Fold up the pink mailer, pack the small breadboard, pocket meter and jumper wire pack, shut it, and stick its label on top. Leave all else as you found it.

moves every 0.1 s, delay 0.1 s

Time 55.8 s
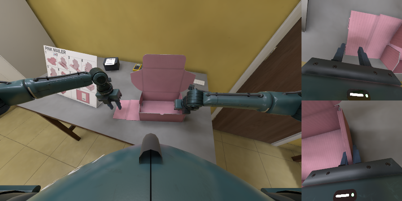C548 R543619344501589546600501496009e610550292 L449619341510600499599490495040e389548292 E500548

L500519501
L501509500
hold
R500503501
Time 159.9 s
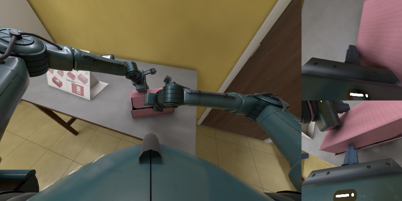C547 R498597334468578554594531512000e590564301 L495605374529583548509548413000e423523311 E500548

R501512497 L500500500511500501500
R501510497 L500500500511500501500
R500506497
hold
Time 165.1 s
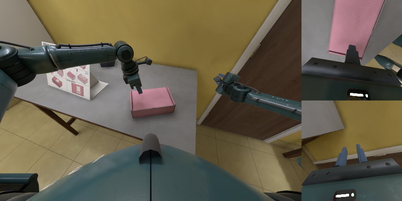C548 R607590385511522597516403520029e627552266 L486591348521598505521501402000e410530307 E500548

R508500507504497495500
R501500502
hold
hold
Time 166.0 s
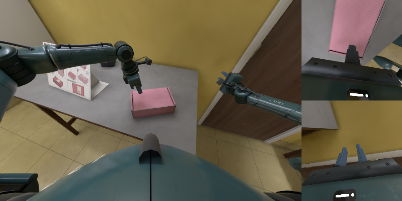C547 R610590388508515598509401515029e625553268 L486590348520598505522501402000e409530307 E500548

B518520529
B522524535
B526529541
B529532546
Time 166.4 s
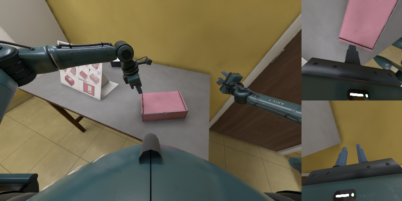C547 R610590388508515598509401515029e624553270 L486591348520598504522500402000e407530307 E500548

B531535551
B532538555
B534540557
B535541558
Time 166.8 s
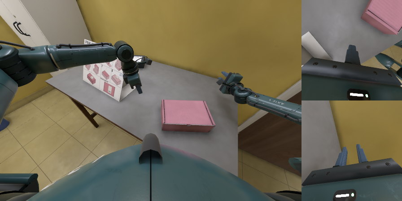C548 R610590388508515598509401515029e623553271 L486591348520598504522500402000e406530307 E500548

B535541558
B535540558
B534539556
B532537554
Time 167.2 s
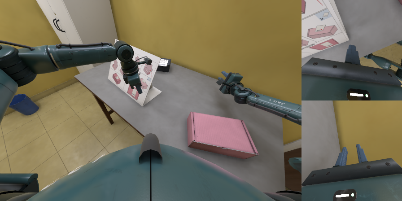C548 R611590388508515598509401515029e623553271 L486591348521598504522500402000e407530307 E500548

B530535550
B528532546
B526529541
B522524536
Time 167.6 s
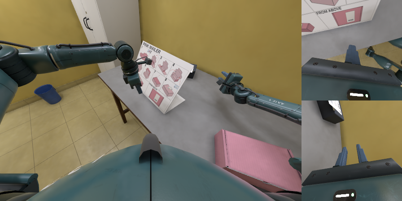C548 R611590388508516598509401515029e624553270 L486591348521598504521500402000e408530307 E500548

B518520529
B514515522
B509510515
B504505508
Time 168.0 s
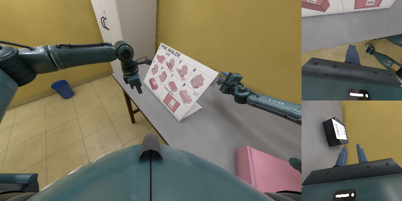C548 R611590388508516598509401515029e626553267 L486591348521598504521500402000e410530307 E500548

hold
hold
hold
hold
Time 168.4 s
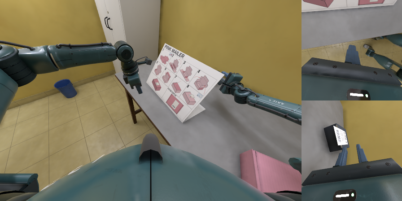C547 R610590388508515598509401515029e626553267 L486591348521598504522500402000e410530307 E500548

hold
hold
R493512505
R486524512
R481531518500499500500
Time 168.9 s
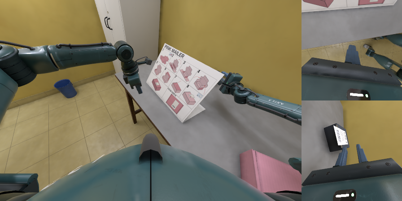C547 R609593389508516598509402515029e624557270 L486591348521598504522500402000e410530307 E500548

R483530522
R488523526
R495513528
R500505524
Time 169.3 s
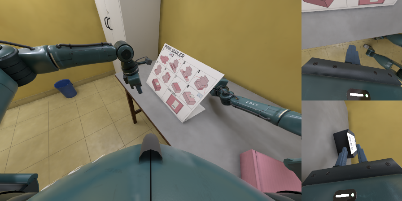C548 R603603399507515599508401515029e615565279 L486591348520598504522500402000e410530307 E500548

R501502517
R501501509
R501500504
hold
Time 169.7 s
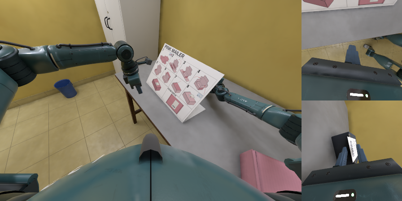C548 R603604405507515599508401515029e611567283 L486591348521598504522500402000e410530307 E500548

R500500500500500500471
hold
hold
hold
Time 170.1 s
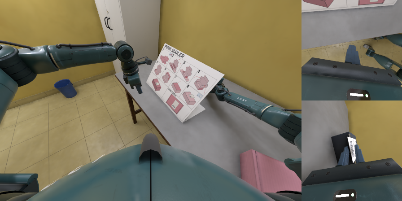C548 R603604405507515599508401515010e611567283 L486591348521598504521500402000e410530307 E500548

hold
hold
hold
hold
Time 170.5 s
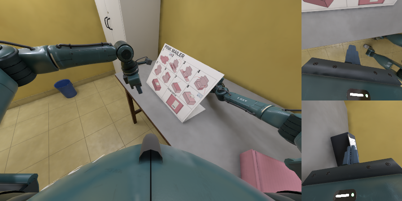C548 R603604406508515599508401514000e611567283 L486591348521598504522500402000e410530307 E500548

hold
hold
R500502499
R500499495
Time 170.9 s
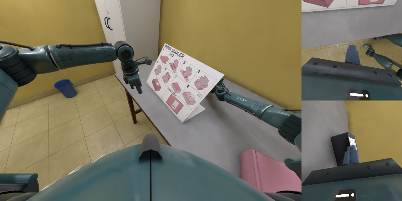C548 R603604406508515599508401514000e611567283 L486591348521598504522500402000e410530307 E500548

R499496491
R499493486
R500490486
R499486484e516483487
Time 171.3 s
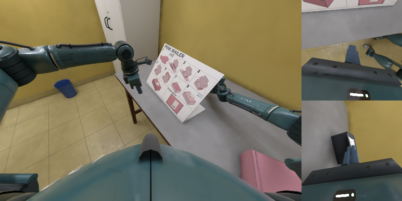C547 R603601401508515599508401515000e615564279 L486591348521598504522500402000e410530307 E500548

R498481480
R498473475
R498470474
R499470480
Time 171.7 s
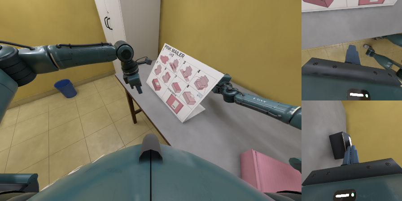C548 R602591391507515599509401515000e623555271 L486591348521598504521500402000e410530307 E500548

R499475489
R499485496
hold
hold
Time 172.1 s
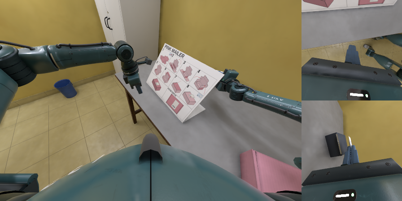C548 R602584388507515599508401515000e626552268 L486591348521598504522500402000e410530307 E500548

R500500500
hold
hold
hold
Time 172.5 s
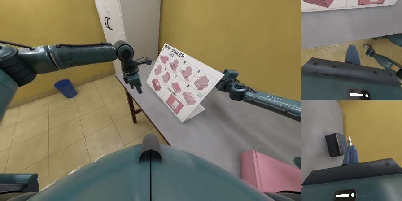C548 R602584388507515599508401515000e626552268 L486591348521598504522500402000e410530307 E500548

hold
R501500500
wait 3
R500500500499500500500 B499499497
B495496489
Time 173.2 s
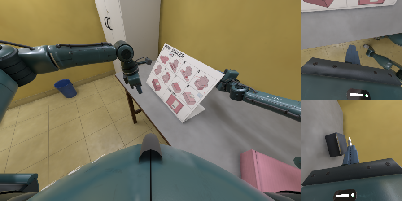C548 R602584388507515599508401515000e626552268 L486591348521598504522500402000e411530307 E500548

B489491477
B483486464
B478482452
B473479442
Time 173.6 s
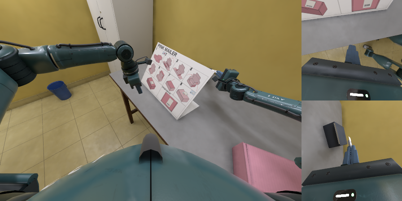C548 R602584388507516598508402515000e628551264 L486591348521598504521500402000e413530307 E500548

B469476433
B465474427
B463472422
B462472420
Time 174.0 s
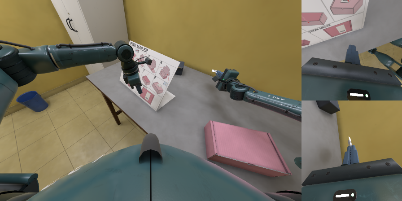C548 R602584388507516598508402515000e629551262 L486591348521598504521500402000e415530308 E500548

B462472420
B463473422
B465474426
B468476432
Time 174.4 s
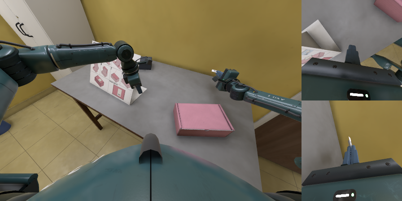C548 R602584388507516598509402515000e628551263 L486591348520598504521500402000e414530308 E500548

B472478440
B477481449
B482485460
B488490472
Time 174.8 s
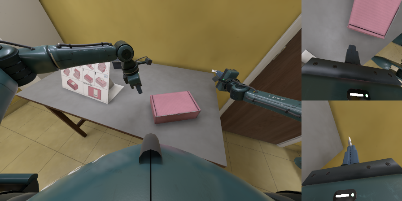C547 R602584388507516598509402515000e627551266 L486590348520598504522500402000e412530308 E500548

B493495485
hold
hold
hold
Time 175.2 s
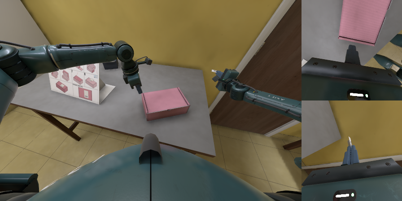C547 R602584388507516598508402515000e626551268 L486590348520598504522500402000e410530307 E500548

hold
hold
hold
hold
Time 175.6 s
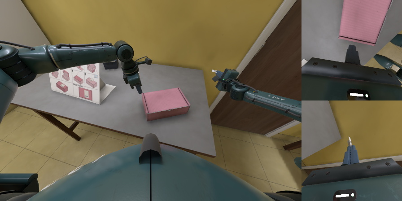C548 R602584388507516598508402515000e626551268 L486591348521598504521500402000e410530307 E500548

R485500492500496500500 L508501502
R470500483500492500500 L516502505
R461500477500489500500 L522503506
R459500476500489500500 L522503506
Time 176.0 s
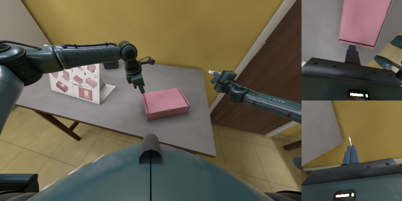C548 R592584382498516599507402516000e627551265 L492591350521598504521500402000e416531309 E500548

R456500476500488500500 L524503507
R456500475500488500500 L525503507
R456500475500488500500 L525504507
R456500475500488500500 L525503507
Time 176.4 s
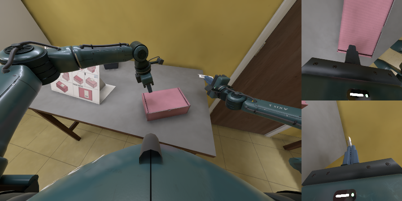C548 R574584371482516597504402517000e628551262 L502593352520598504521499402000e426533312 E500548

R456500475500487500500e500499499 L525503508e528500504
R456500475500487500500e500499501 L526503508
R457500474500488501500e499502502 L525503507
R456500474500488501500e498505503 L523503506
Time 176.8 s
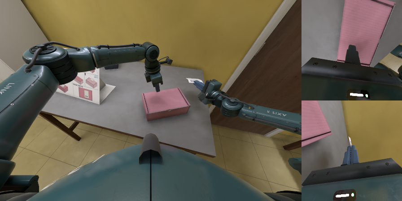C548 R555584361465516592501402518000e628552262 L512594355520598504521499402000e437533314 E500548

R456500474500488500500e497505505 L520502506501499500500
R456500474500488500500e496505507 L518503506
R456500474500488500500e495506509 L515503505
R457502474500488500500e494508510 L512502504
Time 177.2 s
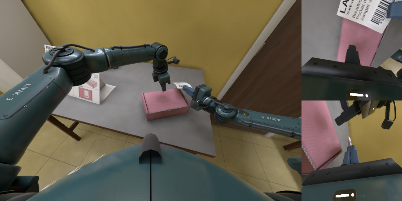C548 R537585350450516585498402518000e626554265 L520595358520598505522500403000e446535314 E500548

R461508476500489500500e492511511 L508501502
R467516480500490500500 L504500501
R475521485500492501500
R486523493
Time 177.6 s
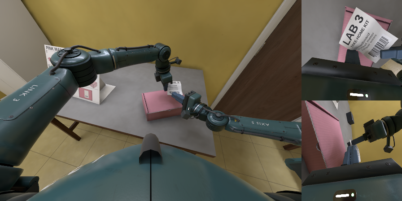C548 R524590341440515578496401517000e623560269 L522596358520598505522500403000e449535314 E500548

R496519497500498500500
R501514498
R502510498500499500500 L500500500
R502510498
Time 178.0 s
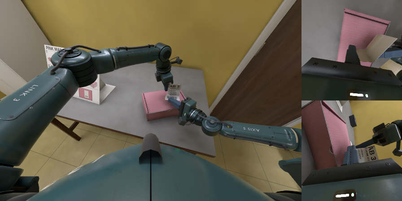C548 R523596340438515577496401517000e622564268 L522595358520598505522500402000e449535314 E500548

R502509499
R501509499
R501509499
R501508498 L500502500
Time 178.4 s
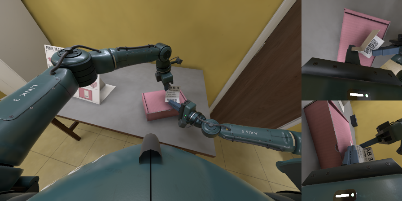C548 R524600340438515577496401517000e622566267 L522596358520598505522500403000e449535314 E500548

R501505499 L500509500
L500517500
L500519500
L500517500
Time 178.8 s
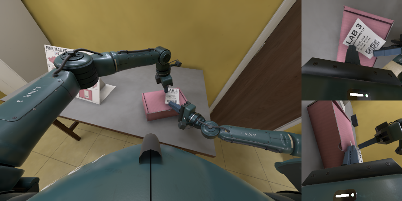C548 R524602339438515577496401517000e622566266 L522601358520598505522500403000e449538314 E500548

L500513500
R500499500500500500513 L500510500
R501496499 L500505500
R503494497
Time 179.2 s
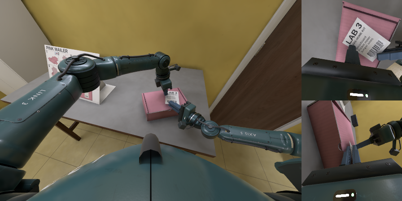C547 R524601339438515577496401516013e622566267 L523604359521598505522500403000e450540314 E500548

R507495492
R510496487
R513497485
R513497485500500500507
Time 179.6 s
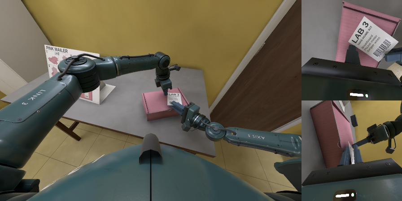C547 R528599335438516577496402517013e625563262 L522604358520598505522500403000e449540314 E500548

R513494486 L500499499
R514490489500500500513 L501494498
R518482493 L502491492
R521476496 L503491486
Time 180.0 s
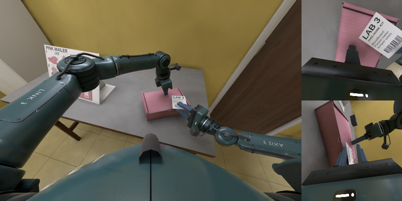C548 R534595330438516577496402517030e629556255 L523602357520598505522500403000e449539314 E500548

R524472500 L504496482
R524471503 L504500482e495493501
R521474504 L503505486e497497500
R517479503 L502508492
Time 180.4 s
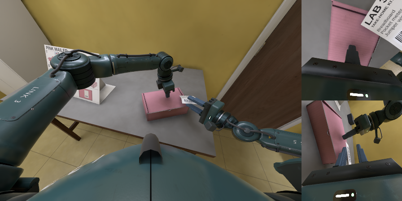C548 R544583330438516577496402517030e633545246 L524602350520598505522501403000e446537314 E500548

R512484502 L501511496
R509489502 L500509499
R505494501
L500503499
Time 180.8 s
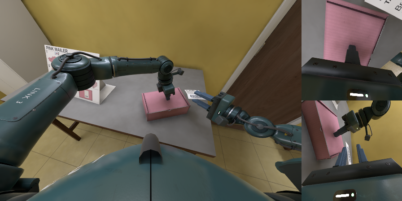C547 R548578331438516577496402517030e634540242 L525605349521598505522501403000e446539314 E500548

L501496498
L501490494
L503489487
L504494480
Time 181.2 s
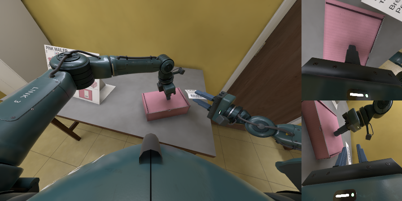C548 R548578331438516577496402517030e634540242 L525602346521598505522500403000e445537314 E500548

L504502480
L504507485
L502510492e502501501
L501510496
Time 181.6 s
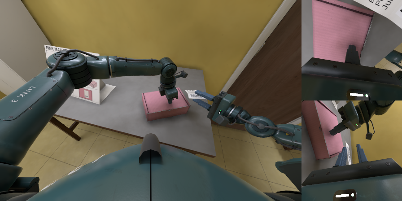C548 R548578331438516577496402517030e634540242 L527604340520598505522500403000e445537314 E500548

L500507499
hold
hold
hold
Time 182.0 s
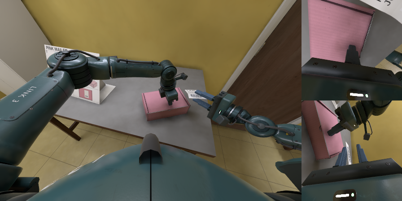C547 R548578331438516577496402517030e634540242 L527605340521598505522501403000e445537314 E500548

hold
hold
R499501501
hold
R500500501
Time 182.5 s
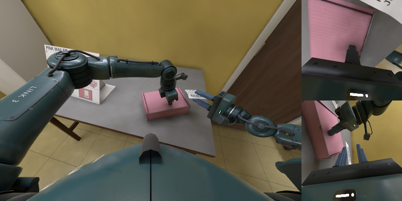C547 R548578331438516577496402517030e634541242 L527605340521598505522501403000e445537314 E500548

hold
hold
L499487499
L495472498499500500540
L482464495
